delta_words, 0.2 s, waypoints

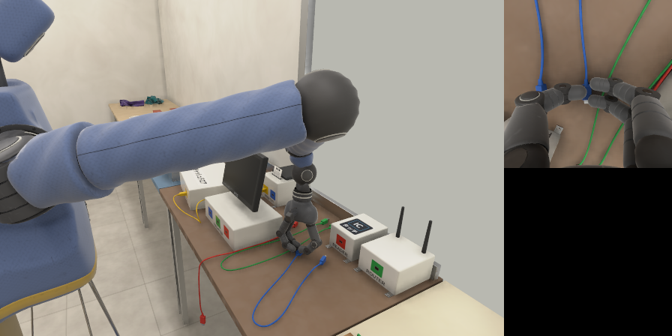R 147 644 887, -4 99 -14, -77 6 63, 3, tips 0 -14 158, 15 12 160, -15 11 159. Base. Camera 658, 0 37 93, 100 0 0

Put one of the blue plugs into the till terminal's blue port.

R right 4 near 3 ccw 3 tipleft 2 open 12t500495500i500505500m500510501 B500500500
